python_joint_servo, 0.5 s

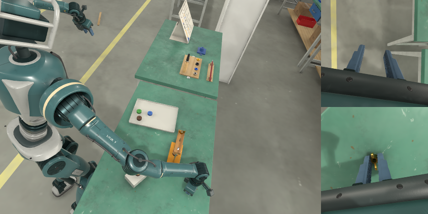R joints 19 63 -18 40 -109 73 43, 329 -692 14, 0 0 -100, -99 -15 0, 14. L joints -50 121 43 97 -95 58 54, 558 396 308, 47 14 -87, 29 -96 0, 41. Torso joints 435. Base. Camera -183 -763 1045, 58 38 -72, 66 -74 14
right.servo_j([0.337, 1.098, -0.319, 0.698, -1.903, 1.270, 0.753])
right.gripper.move(0.014)
left.servo_j([-0.868, 2.118, 0.746, 1.691, -1.663, 1.007, 0.937])
left.gripper.move(0.041)
torso.move(0.435)
base.move(0.000, 0.000, 0.000)

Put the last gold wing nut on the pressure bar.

right.servo_j([0.195, 1.235, -0.263, 0.945, -1.808, 1.334, 0.856])
right.gripper.move(0.000)
